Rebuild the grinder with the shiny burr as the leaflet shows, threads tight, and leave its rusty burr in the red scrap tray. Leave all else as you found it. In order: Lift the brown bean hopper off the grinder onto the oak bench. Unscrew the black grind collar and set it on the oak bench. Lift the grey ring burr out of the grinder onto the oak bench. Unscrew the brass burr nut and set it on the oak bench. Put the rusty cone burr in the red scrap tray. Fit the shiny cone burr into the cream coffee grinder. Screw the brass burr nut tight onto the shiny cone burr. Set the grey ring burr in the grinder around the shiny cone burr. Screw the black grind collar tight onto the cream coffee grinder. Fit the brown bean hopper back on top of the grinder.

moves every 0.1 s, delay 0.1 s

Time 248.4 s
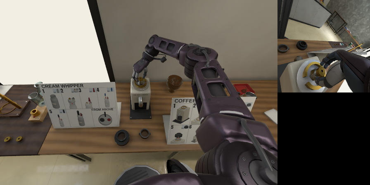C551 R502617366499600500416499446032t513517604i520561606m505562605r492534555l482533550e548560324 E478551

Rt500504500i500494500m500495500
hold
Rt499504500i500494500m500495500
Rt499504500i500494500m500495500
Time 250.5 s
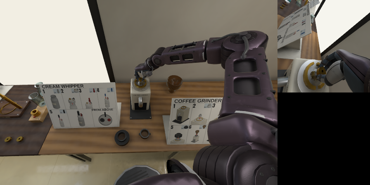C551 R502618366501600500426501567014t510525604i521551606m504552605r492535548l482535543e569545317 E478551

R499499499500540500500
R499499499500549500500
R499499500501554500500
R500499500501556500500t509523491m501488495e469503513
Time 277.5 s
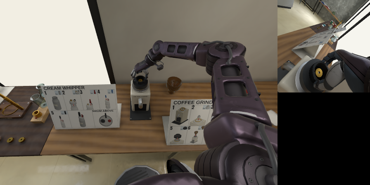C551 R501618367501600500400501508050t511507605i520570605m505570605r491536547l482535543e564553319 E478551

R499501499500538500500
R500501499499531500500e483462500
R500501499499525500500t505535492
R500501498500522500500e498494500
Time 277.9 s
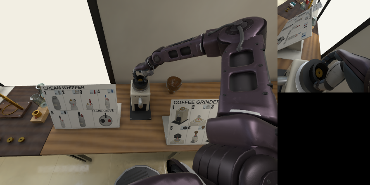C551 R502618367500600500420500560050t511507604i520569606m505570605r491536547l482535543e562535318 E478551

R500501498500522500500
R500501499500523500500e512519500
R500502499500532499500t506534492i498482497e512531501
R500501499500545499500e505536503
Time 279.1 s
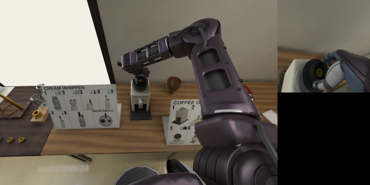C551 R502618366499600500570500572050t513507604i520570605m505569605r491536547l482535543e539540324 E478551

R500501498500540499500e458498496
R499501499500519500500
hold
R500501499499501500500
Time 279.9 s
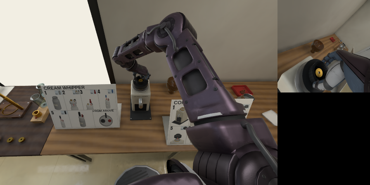C551 R503618366500600501597500524050t513506604i520569605m505569605r491536547l482535543e523538323 E478551

R499501498500491500500t500498500i500502500m500502500
R499501498500482500500t500497500i500504500m500504500
R499501498499465500500t500493499i500508500m500508500r500499501l500500501
R499499499499450500500t500491500i500512500m500512500r500498503e537490500
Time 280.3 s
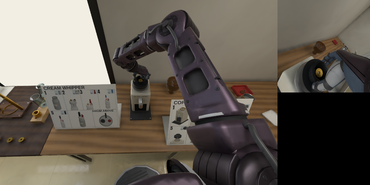C551 R502619366500600501591500541057t513503604i520573605m505572605r491536547l482535543e526535323 E478551

R499499497499442500500t499494500i500507500m500507500r500499505l500498504e556502501
R499499497500440500500t499499500i500502500r500499504l500499503e569517500
R499499499501440501500l501499504e572528495
R499498500501441501500t500502500r500500502l501499503e569533489
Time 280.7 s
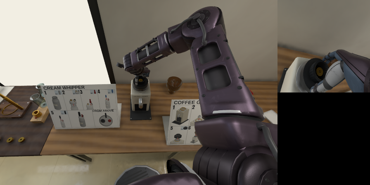C551 R502619366501600499545501589072t513496604i520581606m505581605r492534551l482534546e544537323 E478551

R500498499501442500500r500500502
R501498499501443500500e543516485
R500499499500450500500r500500502l500500501
R500499500500459500500l500500501
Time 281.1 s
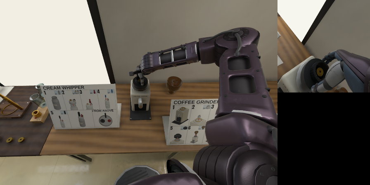C551 R502618366501600500467501594071t513498604i520581606m505581605r492534554l482533549e565545318 E478551

R500499501500465501500
R500500500500466500500
R500499501501467500500
R499499500501467500500
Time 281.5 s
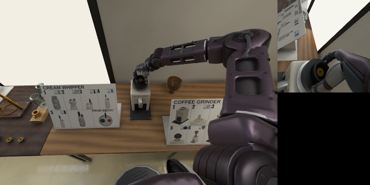C551 R502618366501600500420501560070t513498604i520581606m505581605r492534555l482533550e569546316 E478551

R499499499500467500500e499521502
R500499498500461500500
R499499498500452500500
R499500498500444500500e462521515
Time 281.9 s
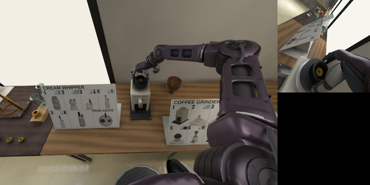C551 R502618366501600500401501515070t513498604i520581606m505581605r492534555l482533550e565556319 E478551

R498500499500440500500
R498500498500453501500
R498500497500476500500
hold
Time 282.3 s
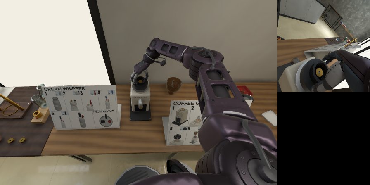C551 R502620366500600500412500452070t513498604i520581606m505581605r492534555l482533550e551562323 E478551

hold
hold
hold
hold
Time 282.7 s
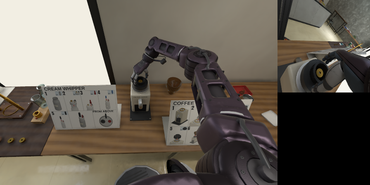C551 R502620366500600500415500447070t513498604i520581606m505581605r492534555l482533550e549562323 E478551

R499500500
hold
hold
Rt500502500m501499500
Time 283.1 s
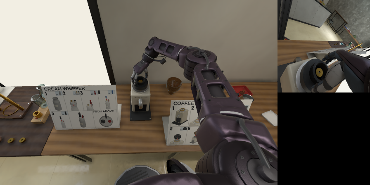C551 R502620366500600500415500447070t513498604i520581606m505581605r492534555l482533550e548562323 E478551

Rt500506500i500496500m501495500
Rm500495500
Rt500506500i500496500m500495500
Rt500506500i500496500m500495500
Rt500506500i500496500m500495500
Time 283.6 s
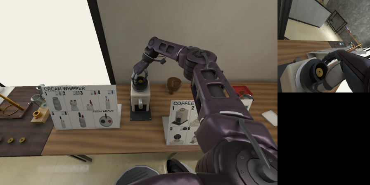C551 R502620366500600500415500447059t513504604i520576606m505575605r492534555l482533550e548562323 E478551

Rt500501500i500496500m500495500
Ri500496500m500499500
Rt500499500i500496500
Rt500509500i500498500m500496499
Rt501522498i499493500m500490499r500500498l500501498
Rt502534494i499486499m500484497l501500498
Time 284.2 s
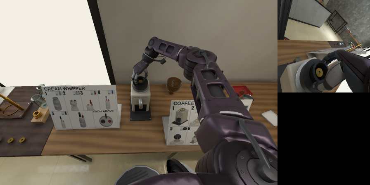C551 R502620366500600500415500447054t513505604i520572606m505572605r492534555l482533550e548562323 E478551

Rt502534492i499484498m499483496r500500497l501500498
R499499499500513500500t502534492i499483498m499482496l501500498
R499500499500534500500r500500498
R499499499500550500500t502534491r500500498l500500498e550490486
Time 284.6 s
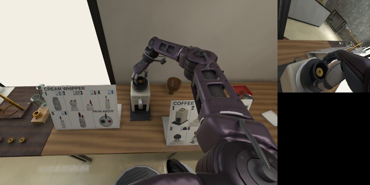C551 R502620366501600500413501451050t513508605i521571605m505571605r492534552l483533547e550562323 E478551

R499499499501555500500m500482496r500500498l500500498
R499500499500551501500
R499499499500544501500r500500498l500501498
R498499499500539501500
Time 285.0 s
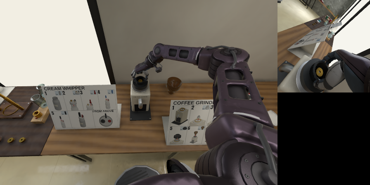C551 R502620366501600500403501525050t512508604i521571605m506571605r492534550l482533545e569555317 E478551

R498500499500536501500
R498500499500535501500i497484498r500501499l500501499
R498500499500534500500e502503499
R498500499500537500500e502516499
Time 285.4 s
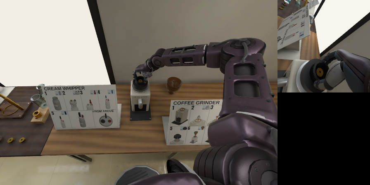C551 R502620366501600500426501568050t511508604i520571605m506572605r492534548l482534543e570550316 E478551

R499499500500545500500t506534492r500501499
R499499501500552500500
R499499501500556500500
R499500500501558500500e461495516
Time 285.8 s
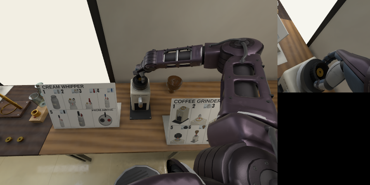C551 R502616366501600499470501595050t512508604i520571605m505571605r492535547l482535543e567550318 E478551

R499500500500557500500e450480516
R499500499500557499500e442471514
R499501499500557499500e436470509
R500500499500558499500e432471503
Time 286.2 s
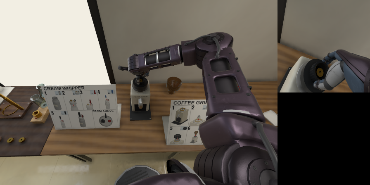C551 R502620366499600500545501590050t512508604i520571605m505571605r492535547l482535543e550548324 E478551

R501500499500557499500t506535491r499501499e433479498
R500500499500551499500e442489495
R499500500500531500500
R499500500500512500500
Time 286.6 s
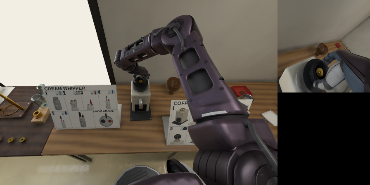C551 R502620366500600501596500529050t513508604i520571605m505571605r491536547l482535543e523540323 E478551

hold
hold
Rt503523496i499489499m500488498
R500500499500497500500t501506500i500497500m500497500
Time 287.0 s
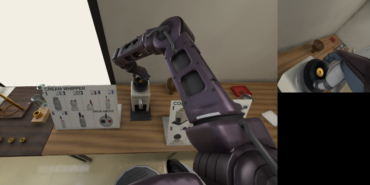C551 R502621367500600501597500525051t513508604i520571605m505571605r491536547l482535543e522540323 E478551

R499500499499491500500t500498500i500502500m500501500e502493499
R499500499499481500500t500497500i500504500m500504500
R499500499500465500500t500493499i500507500m500507500r500500501l500500501
R500500498500450500500t499489499i500510500m500512500r500499503e539491500
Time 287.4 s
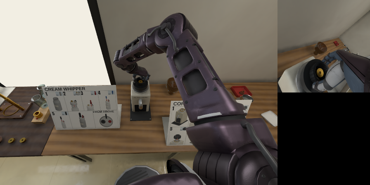C551 R502621367500600500591500541057t513504604i520574605m505574605r491536547l482535543e523539323 E478551

R500499497500442500500t500492500i500505500m500507500r501497504l500498504e559504502
R499499497500440500500t500498501i500502500m500502500r500499505l500499503e570519500
R499498499500440501500l501498503e572527495
R499499499500441500500t500502500r500500502l501499503e568532489
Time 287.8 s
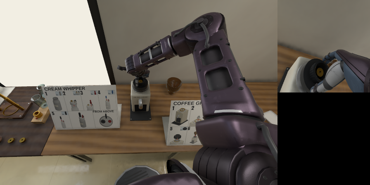C551 R502621366500600499535500594072t513496604i520581605m505582605r492534552l481534546e543538323 E478551

R499498500501441500500r500500502
R500499500501443500500t500501500e543516486
R500499499500451501500r500500502l500500501
R501499500500460501500
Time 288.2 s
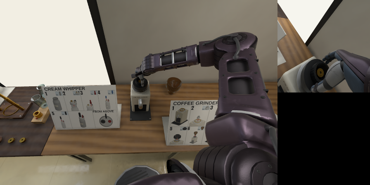C551 R501622366501600500458501591070t513498604i520581605m505581606r492534554l482532549e564548319 E478551

R500501500500465501500
R500499500500467500500
R500499500501468500500
R500499500501469500500
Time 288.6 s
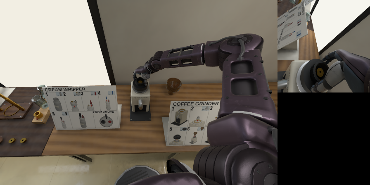C551 R502622366501600500418501557070t513498605i520581605m505581606r492534555l482532550e568548317 E478551

R500500499500468500500
R499499499500463500500
R499499499500454500500
R498500498500445500500
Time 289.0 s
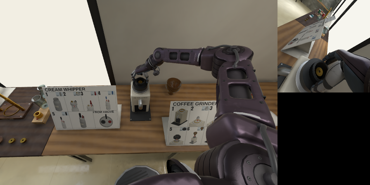C551 R502622367501600500402501518070t513498605i520581605m505581606r492534555l482532550e567556318 E478551

R498500498500441500500
R498500498500450501500
R499499498500471501500
hold
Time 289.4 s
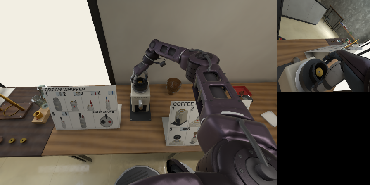C551 R502622366499600500413499450070t513498605i520581605m505581606r492534555l482532550e551564322 E478551

hold
hold
hold
hold
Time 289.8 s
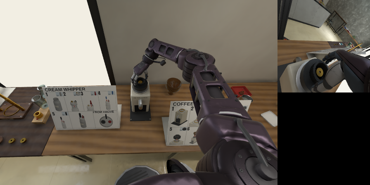C551 R502622366499600500415499447070t513498605i520581605m505581606r492534555l482532550e548564323 E478551

Rt500504500i500496500m500495500
hold
R500499498t500504500i500496500m500495500
Rt500504500i500496500m500495500
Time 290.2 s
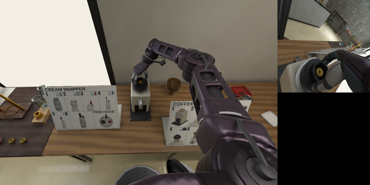C551 R502622366500600500415500447062t513502605i520577605m505576606r492534555l482532550e548564323 E478551

Ri500496500m500495500
Rt500504500i500496500m500495500
Rt500503500i500496500m500495500
Rt500504500i500496500m501500500
Ri500499500m500498499
Rt500516499i500493500m500491498r500500499l500501499
Rt501529496i499486499m500485497r500500497l501500498
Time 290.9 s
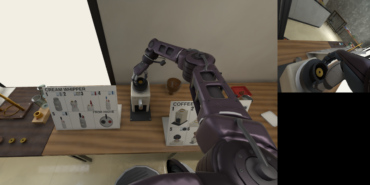C551 R502622366500600500415500447053t513507605i520572605m505572605r492534555l482533549e548564323 E478551

Rt502533493i499483498m500483496
R499499499500509499500t502533492i499482498m500482496l501501498
R500499499500529499500t502533492r500500498l501500498
R500499499501547500500m500482496r500500498
R500499499501555500500t503533492i497483498r500500498l500500498e549486485
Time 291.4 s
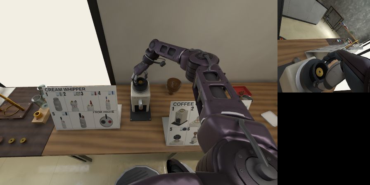C551 R502622366501600500405501469050t512508605i521571605m505571605r492534552l483533546e559563320 E478551

R500499499501553501500
R499499499500546501500r500500498l500500498
R499499499500539501500
R499499499500535500500
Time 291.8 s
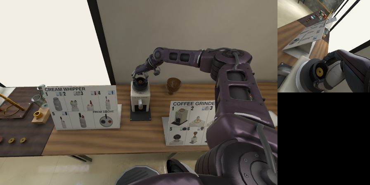C551 R502622366501600500404501530050t512508605i521571606m505571605r492534550l482533545e569557317 E478551

R499500498500534500500t504533492r500501499l500501499
R499500498500534500500e501496499
R499499498500535500500
R499499499500542500500
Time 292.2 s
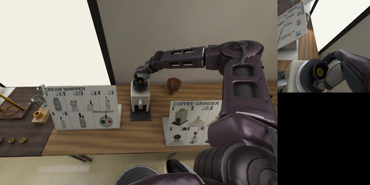C551 R502621366501600500428500570050t512508605i521571605m505571605r492534548l482534543e570551316 E478551

R499499499500550500500r500501499l500501499
R499499499500556500500
R498500499500557500500e465502514
R498500499500557500500e453488516
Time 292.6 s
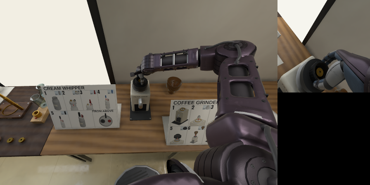C551 R502619366500600500493500600050t512508605i521571606m505571605r492535547l482535543e561552320 E478551

R498500499500557499500e444476515
R499500499499557499500t506533492r499501499e438471511
R499500499500557499500e435472505
R500500499500557499500e434478500
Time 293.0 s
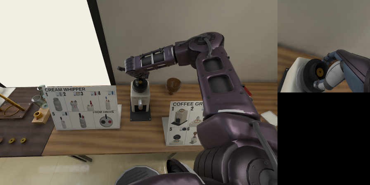C551 R502623366500600500557500582050t512508605i521571606m505571605r492536547l482535542e545548324 E478551

R500500500499555499500e437485496
R499500500500538500500e457494495
hold
hold
